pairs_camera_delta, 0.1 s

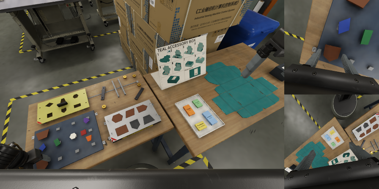R 362 -62 361, 0 58 81, -100 0 0, 110. L -512 349 625, 0 58 81, 83 -45 32, 66. Base. Head 0 54. Camera 742, 0 -58 -81

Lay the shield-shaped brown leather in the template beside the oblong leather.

R: position x=+0 y=+0 z=+0 | L: position x=+0 y=+7 z=+8 rotation rx=+0.0 ry=-0.1 rz=+0.0 | base forward=+0 left=+0 turn_left=+0.0
